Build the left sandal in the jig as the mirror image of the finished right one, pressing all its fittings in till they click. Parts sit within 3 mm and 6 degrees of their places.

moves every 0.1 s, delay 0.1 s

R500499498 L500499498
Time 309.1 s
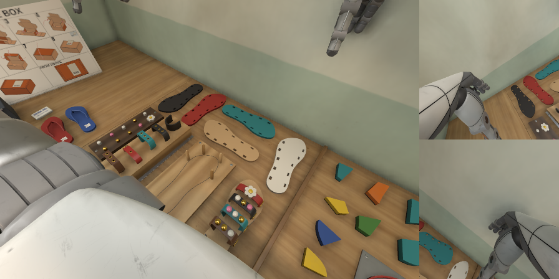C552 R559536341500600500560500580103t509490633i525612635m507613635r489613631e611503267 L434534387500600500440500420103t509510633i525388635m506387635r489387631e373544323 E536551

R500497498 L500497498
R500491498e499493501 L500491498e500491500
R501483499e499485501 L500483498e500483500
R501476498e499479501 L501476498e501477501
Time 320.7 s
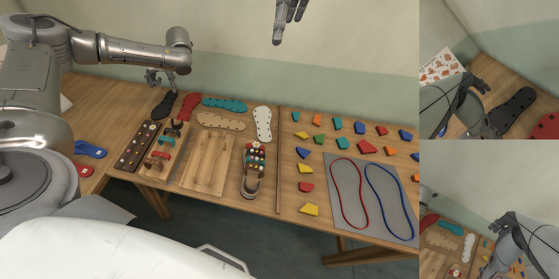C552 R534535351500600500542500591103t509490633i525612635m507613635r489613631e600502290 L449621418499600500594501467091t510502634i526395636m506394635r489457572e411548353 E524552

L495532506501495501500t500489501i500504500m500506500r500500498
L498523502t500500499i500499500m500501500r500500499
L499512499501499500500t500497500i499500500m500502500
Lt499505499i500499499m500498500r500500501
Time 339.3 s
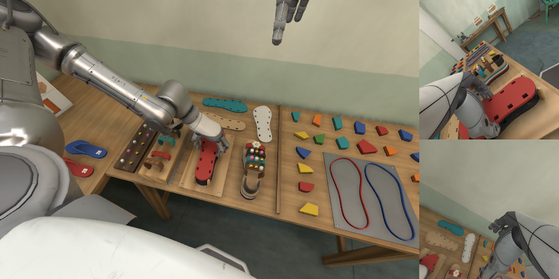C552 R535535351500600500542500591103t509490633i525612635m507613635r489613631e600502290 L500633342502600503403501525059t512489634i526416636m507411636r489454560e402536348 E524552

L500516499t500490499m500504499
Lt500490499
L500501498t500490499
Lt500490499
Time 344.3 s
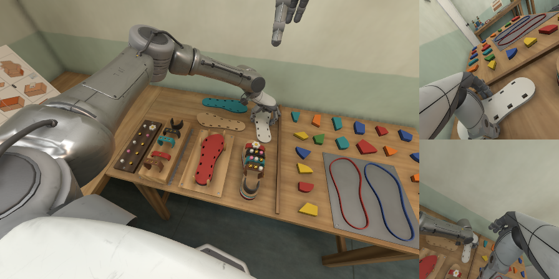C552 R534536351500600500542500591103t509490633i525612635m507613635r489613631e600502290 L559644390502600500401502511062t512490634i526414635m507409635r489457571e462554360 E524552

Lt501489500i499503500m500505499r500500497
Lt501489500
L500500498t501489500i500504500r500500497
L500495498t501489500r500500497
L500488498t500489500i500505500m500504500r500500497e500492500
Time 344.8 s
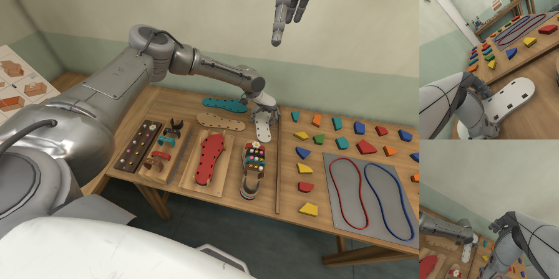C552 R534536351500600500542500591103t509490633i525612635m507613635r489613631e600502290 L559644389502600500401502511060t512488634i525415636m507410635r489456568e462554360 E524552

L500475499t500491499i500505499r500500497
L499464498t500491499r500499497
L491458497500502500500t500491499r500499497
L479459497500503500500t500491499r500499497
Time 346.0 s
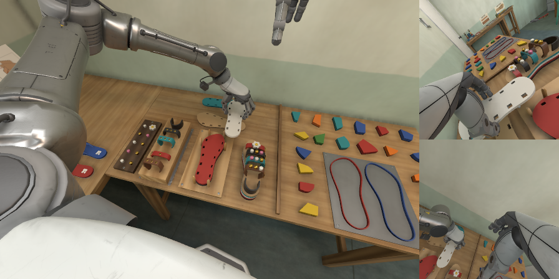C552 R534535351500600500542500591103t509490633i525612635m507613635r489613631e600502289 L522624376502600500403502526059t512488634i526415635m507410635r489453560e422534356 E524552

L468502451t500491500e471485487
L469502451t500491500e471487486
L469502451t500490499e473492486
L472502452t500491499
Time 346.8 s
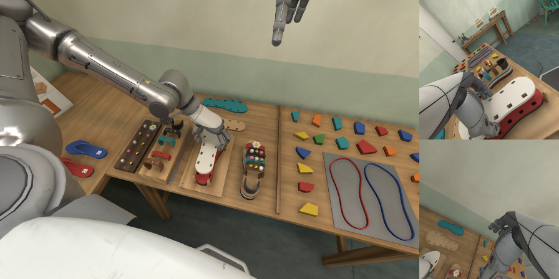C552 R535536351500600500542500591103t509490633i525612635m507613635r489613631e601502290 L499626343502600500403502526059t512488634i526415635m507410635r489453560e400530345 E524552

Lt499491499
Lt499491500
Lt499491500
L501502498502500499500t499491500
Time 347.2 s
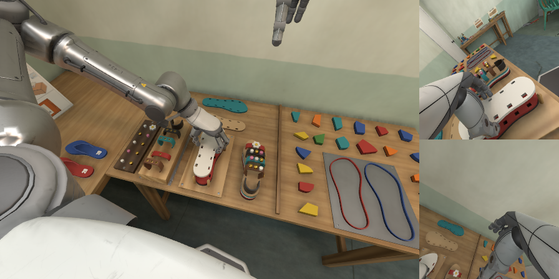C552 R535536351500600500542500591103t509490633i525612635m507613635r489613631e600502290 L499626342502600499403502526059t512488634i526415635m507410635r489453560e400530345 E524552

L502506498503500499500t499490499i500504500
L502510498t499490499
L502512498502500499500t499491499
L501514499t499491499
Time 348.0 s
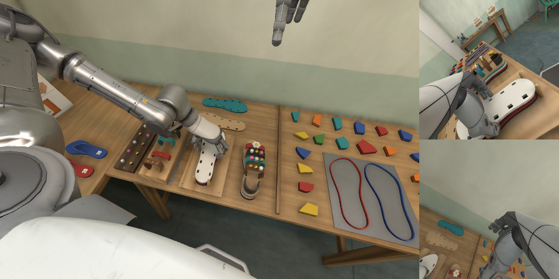C552 R535536351500600500542500591103t509490633i525612635m507613635r489613631e600502290 L499636342503600503404502526059t512488634i526415635m507410635r489453560e399541347 E524552

Lt499491499
Lt499490500
Lt499491500
L500501499t499493500i500503500m499503500
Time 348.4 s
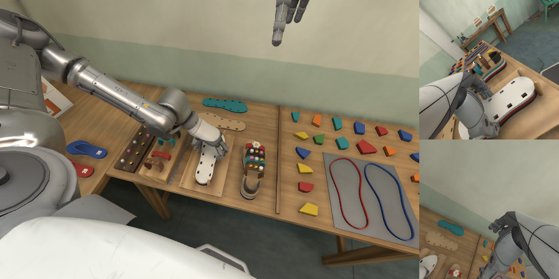C552 R535536351500600500542500591103t509490633i525612635m507613635r489613631e600502290 L499637342504600503404503526059t512488634i526415635m507410635r489453560e399542347 E524552

Lt500498500i500501500m500501500
L500502499t500500499i500499500m500499500
Lt500501500
L500500498i500499500m500499500
Lt500501500i500499500m500499500
L501498498t500502500i500497500m500497500
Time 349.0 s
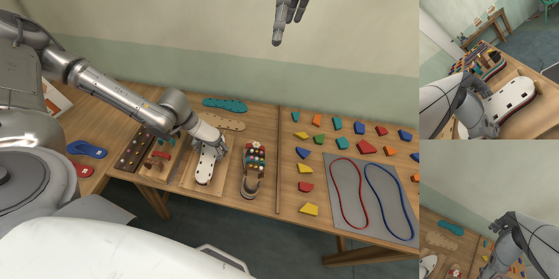C552 R535536351500600500542500591103t509490633i525612635m507613635r489613631e600502290 L499637342503600503404503526063t512490634i526413635m507409635r489453560e399542347 E524552

Lt499506500i500492500m500494500r500501503
L501496499t499508500i499488500m500491500r500503506
L500487499t498510500i499487500m500490500r500503507
L500476499t498510500i499488500m499489500r500502507
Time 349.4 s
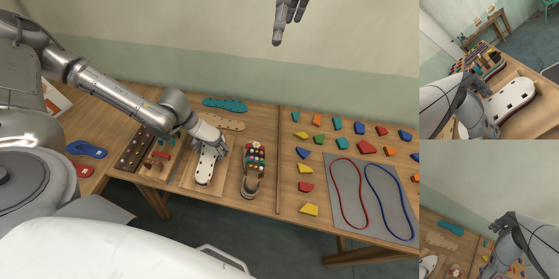C552 R535536351500600500542500591103t509490633i525612635m507613635r489613631e600502290 L499636342503600503404503526078t511497634i526403636m507401635r489455564e399540346 E524552

L498465504500497501500t498510500i500491500m499489500e500467495
L494460510500494501500t499508499i500490499m500491500r500500503
L488468522499488500500m500495500r500500502
L483482532499484500500
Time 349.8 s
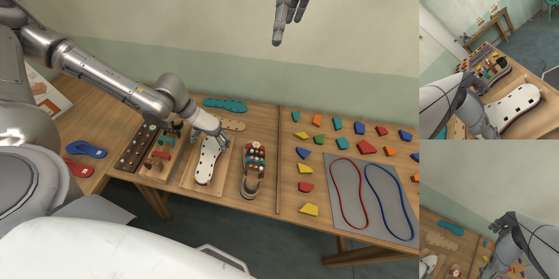C552 R535536351500600500542500591103t509490633i525612635m507613635r489613631e600502290 L497622346503600503402502520103t509509633i526390635m507388635r489457570e395528342 E524552

L481490538499481501500
L481492539499481501500
L481493538500481501500
L480493537500481501500
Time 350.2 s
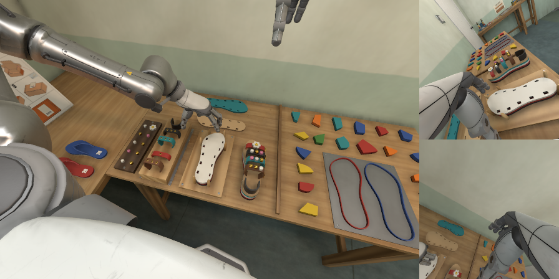C552 R535536351500600500542500591103t509490633i525612635m507613635r489613631e601502290 L490618362502600501400502493103t509510633i526387635m507388635r489457571e389526337 E524552

L480493537500481501500
L480493538500480500500
L480493539500480500500
L480493539500481501500
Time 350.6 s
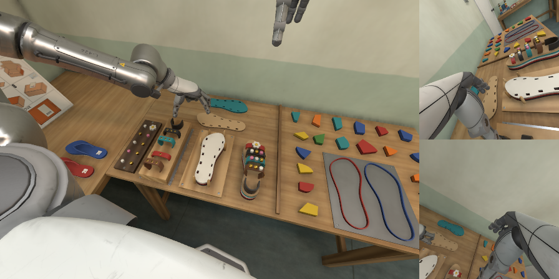C552 R535536351500600500542500591103t509490633i525612635m507613635r489613631e601502290 L481616379501600501406501465103t509510633i526387635m507388635r489457571e386526334 E524552

L480493537500481501500e502499501
L482493535500482501500
L485493529501485501500
L490495520501489501500
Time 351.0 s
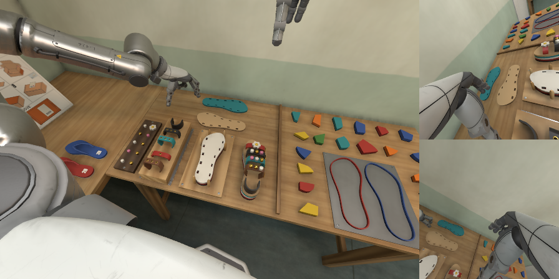C552 R535536351500600500542500591103t509490633i525612635m507613635r489613631e601502290 L473613394500600499419500442103t509510633i526387635m507388635r489457571e386526334 E524552

L495497510
hold
L500499499
L500499498500500500500
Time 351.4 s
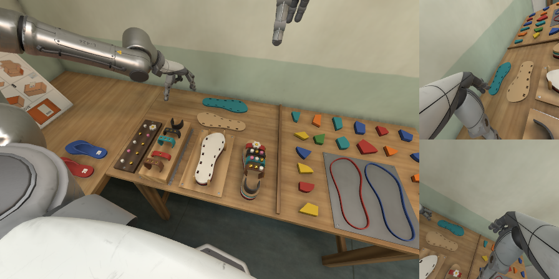C552 R535536351500600500542500591103t509490633i525612635m507613635r489613631e601502290 L471612399499600500423499436103t509510633i526387635m507388635r489457571e386526334 E524552

hold
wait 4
L501498499
hold
hold
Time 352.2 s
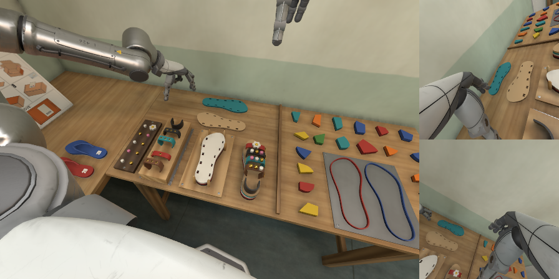C552 R535536351500600500542500591103t509490633i525612635m507613635r489613631e601502290 L471612399500600500423499436103t509510633i526387635m507388635r489457571e386526334 E524552

L501499498
hold
B500498501
B501491504
B501481508
B502471513
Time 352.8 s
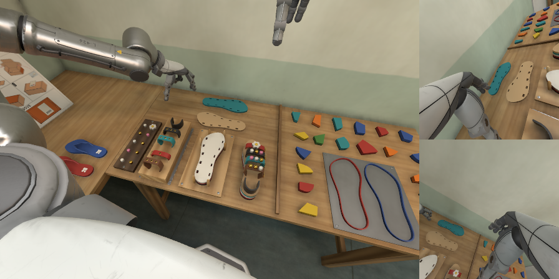C552 R535536351501600500542500591103t509490633i525612635m507613635r489613631e602502289 L472612398500600499423500436103t509510633i526387635m507388635r489457571e388526334 E524552

B503462517
B504453520
B504446523
B505440526
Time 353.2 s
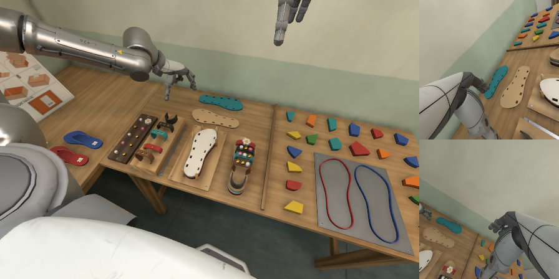C552 R535536351500600500542500591103t509490633i525612635m507613635r489613631e602502289 L472612399500600500423499436103t509510633i526387635m507388635r489457571e387526334 E524552

B506435528
B506432530
B506430531
B506430531
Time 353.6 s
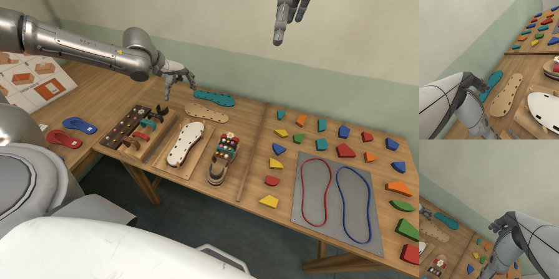C552 R535536351500600500542500591103t509490633i525612635m507613635r489613631e601502290 L471612399500600500423499436103t509510633i526387635m507388635r489457571e387526334 E524552

B506430530
B506433529
B505437527
B505443525
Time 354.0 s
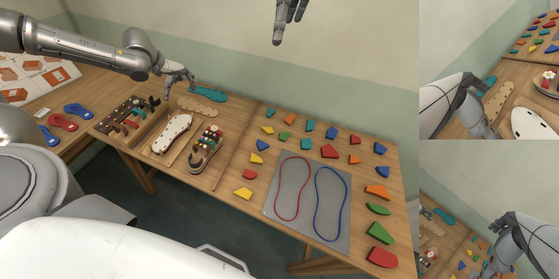C552 R535536351500600500542500591103t509490633i525612635m507613635r489613631e600502290 L471612399499600500423499436103t509510633i526387635m507388635r489457571e386526334 E524552

B504450522
B503458518
B502467514
B502476511
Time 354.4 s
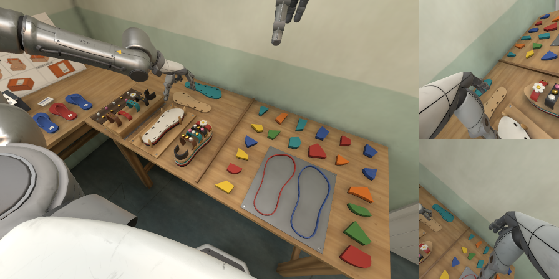C552 R534536351500600500542500591103t509490633i525612635m507613635r489613631e600502290 L471612399499600500423499436103t509510633i526387635m507388635r489457571e386526334 E524552

B501486506
hold
hold
hold
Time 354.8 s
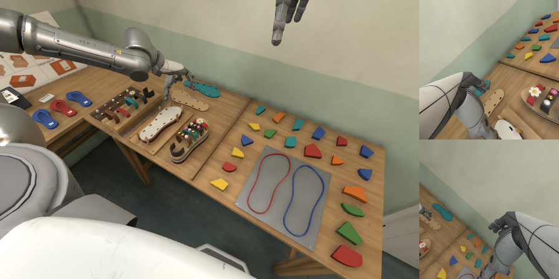C552 R534536351500600500542500591103t509490633i525612635m507613635r489613631e600502290 L471612399499600500423499436103t509510633i526387635m507388635r489457571e386526334 E524552

hold
hold
hold
hold
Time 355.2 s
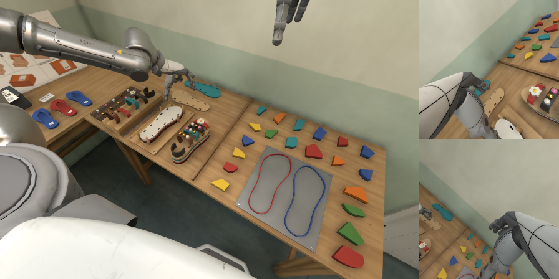C552 R535536351500600500542500591103t509490633i525612635m507613635r489613631e601502290 L471612399499600500423499436103t509510633i526387635m507388635r489457571e386526334 E524552

hold
hold
hold
L503501507500498500500
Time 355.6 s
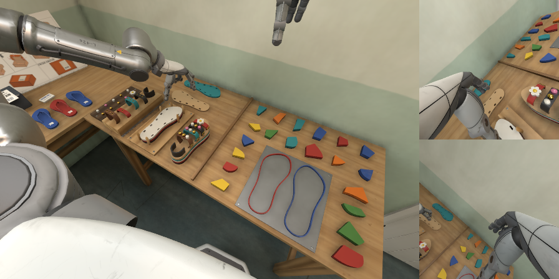C552 R535536351500600500542500591103t509490633i525612635m507613635r489613631e601502290 L471612399500600500423499436103t509510633i526387635m507388635r489457571e386526334 E524552

L506503517500496500500
L510506530501493500500
L513508539501491500500
L514509544501490499500
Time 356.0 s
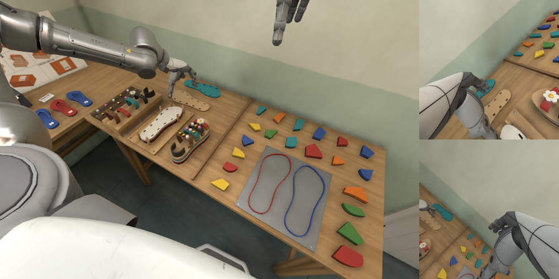C552 R535536351500600500542500591103t509490633i525612635m507613635r489613631e601502290 L475615411500600499429499429103t509510633i526387635m507388635r489457571e393529341 E524552

L514509546502489499500
L514509546502489499500e535515524
L514510545502489500500e538515523
L514513543502490500500e539520522
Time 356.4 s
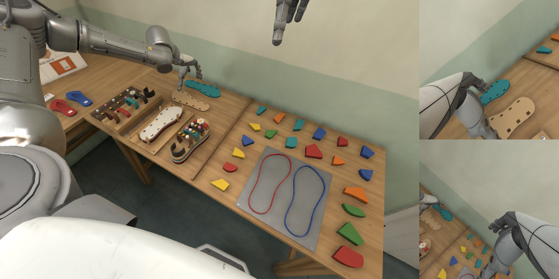C552 R535535351500600500542500591103t509490633i525612635m507613635r489613631e601502289 L480619430501600500441501419103t509510633i526387635m507388635r489457571e407535350 E524552

L514518540502492500500e539523519
L513522534502494500500
L512524527
L510524518502498500500
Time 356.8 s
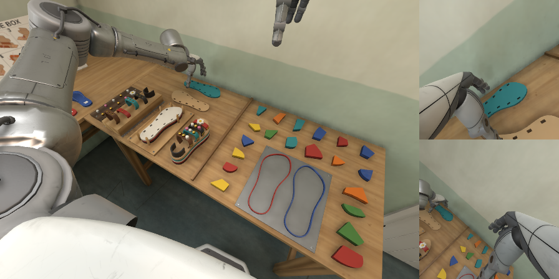C552 R535536351500600500542500591103t509490633i525612635m507613635r489613631e600502289 L486629445501600501448501415103t509510633i526387635m507388635r489457571e422544357 E524552

L507518511
L503510505
hold
hold
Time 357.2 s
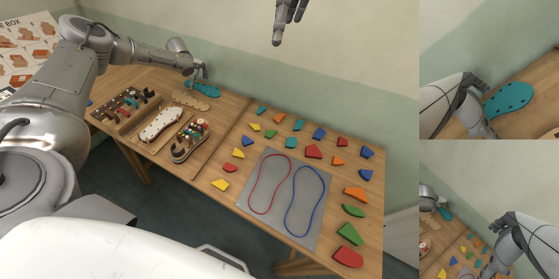C552 R534536351500600500542500591103t509490633i525612635m507613635r489613631e600502289 L487634449501600502449502414103t509510633i526387635m507388635r489457571e427549358 E524552

hold
L503505500
L504511502
L504515502
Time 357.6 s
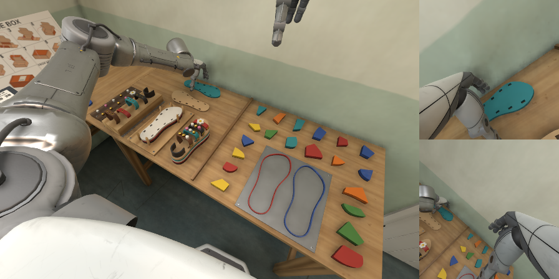C552 R534536351500600500542500591103t509490633i525612635m507613635r489613631e600502290 L488637450501600502449503414103t509510633i526387635m507388635r489457571e429552359 E524552

L503514501500500500500
L502512499
L501509498
L500506497
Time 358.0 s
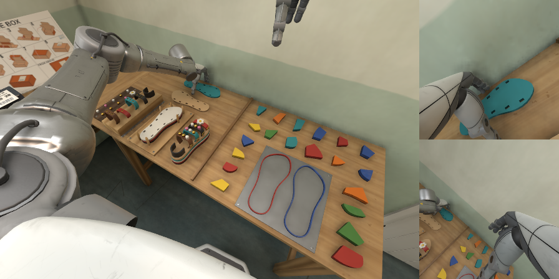C552 R534536351500600500542500591103t509490633i525612635m507613635r489613631e600502289 L489643450501600502449502414103t509510633i526387635m507388635r489457571e432556359 E524552

hold
hold
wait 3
L501497497
hold
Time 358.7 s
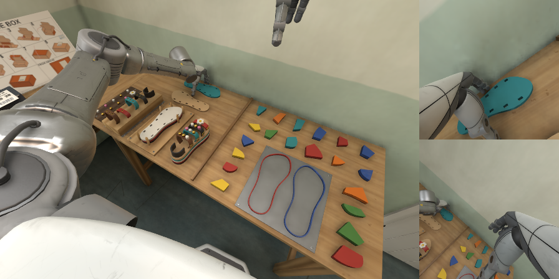C552 R534536351500600500542500591103t509490633i525612635m507613635r489613631e600502289 L489643450501600502449502414103t509510633i526387635m507388635r489457571e432556359 E524552

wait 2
Lt501493501i500506501m500503500
Lt501492501i500508501m500505500
Lt501493501
Lt501495500i500505500m500505500
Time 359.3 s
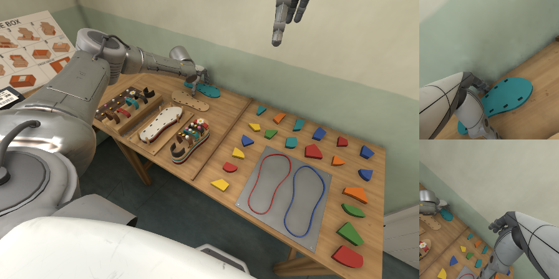C552 R534536351500600500542500591103t509490633i525612635m507613635r489613631e600502289 L489643450501600502449502414094t510503634i525394636m507391635r489457571e432556359 E524552

Lt501496500i500505500m500505500
Lt501496500m500505500
Lt501495500i500505500m500505500
Lt501495500i500505500m500505500
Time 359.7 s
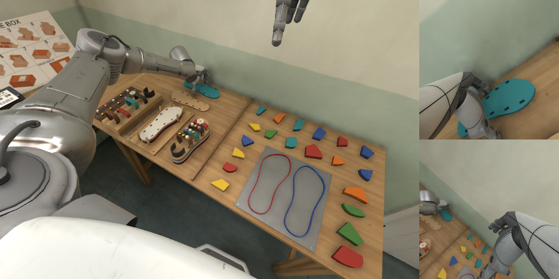C552 R534536351500600500542500591103t509490633i525612635m507613635r489613631e600502289 L489643450501600502449502414084t511498634i525399635m507397635r489457571e432556359 E524552

Lt501495500i500505500m500505500
Lt501495500i500505500m500505500
Lt501495500i500505500m500505500
Lt501495500i500499500m500505500
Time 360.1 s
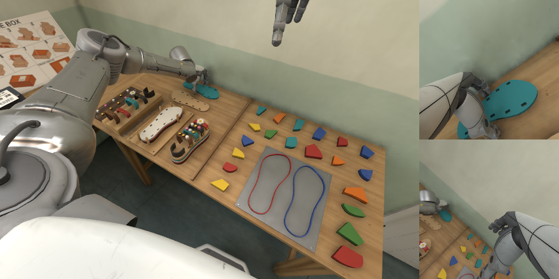C552 R534536351500600500542500591103t509490633i525612635m507613635r489613631e600502289 L489643450501600502449502414072t512492634i525405635m507403635r489457571e432556359 E524552

Lt501496500i500498500m500505500
Lt501496500m500505500
Lt501496500m500505500
Lt501496500m500505500
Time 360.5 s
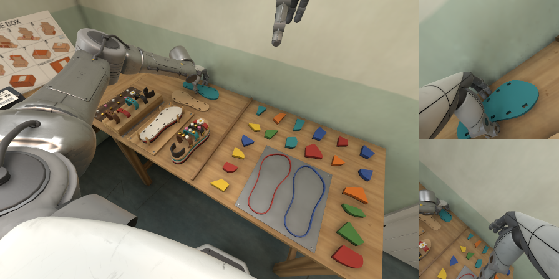C552 R534536351500600500542500591103t509490633i525612635m507613635r489613631e600502289 L489643450501600502449502414064t512487634i525404635m506409635r489457571e432556359 E524552

Lt501496500m500505500
Lm500505500
Lt500501500i500501500m500501500
Lt500496500i500503500m500502499r500500499
Lt500493500i500504500m500503499r500500497
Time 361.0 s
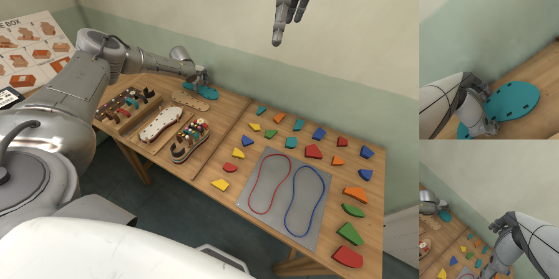C552 R534536351500600500542500591103t509490633i525612635m507613635r489613631e600502289 L489643450501600502449503414060t513485634i525405635m506413636r489457571e432556359 E524552

Lt500493499
Lt500493499i500503500m500504499r500500497
Lt500494499m500505499r500500497
L500499498t500494499i500502500r500500497
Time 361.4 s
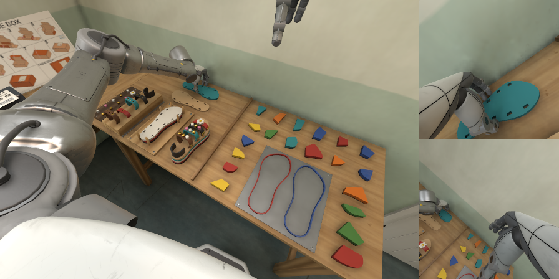C552 R534536351500600500542500591103t509490633i525612635m507613635r489613631e600502290 L489643450501600502449503414054t513482634i525409635m506414635r489456567e432556359 E524552

Lt500494500i500502500m500505500r500500497
Lt500493500i500502500m500505500r500499497
Lt500493500i500502500r500499497
Lt500493499m500505499
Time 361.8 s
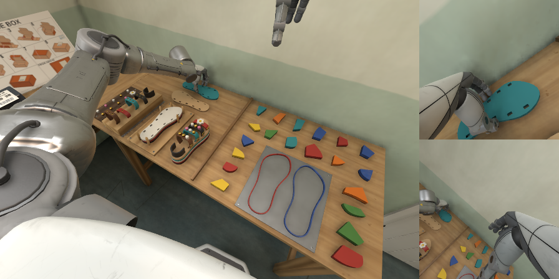C552 R534536351500600500542500591103t509490633i525612635m507613635r489613631e600502290 L489643450501600502449503414051t514480634i525410635m507415635r489456563e432556359 E524552

Lt500493499r500499498
L501501498t500494499r500499498
L501503498t500494499
L500504497
L500504497t500494499r500499499
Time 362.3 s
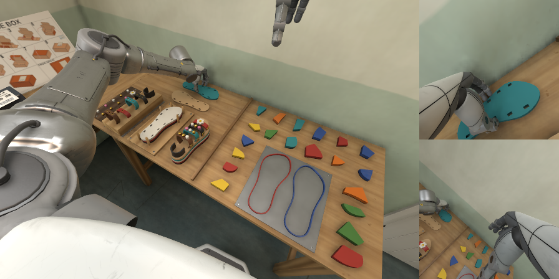C552 R534536351500600500542500591103t509490633i525612635m507613635r489613631e600502290 L489643451501600502449503414050t514480634i525411635m507415635r489455561e432556359 E524552

hold
hold
L500501497t500497500i500499500m500503500r500500501e505499501
L500498497t498506501i500494501m500495501r500502505
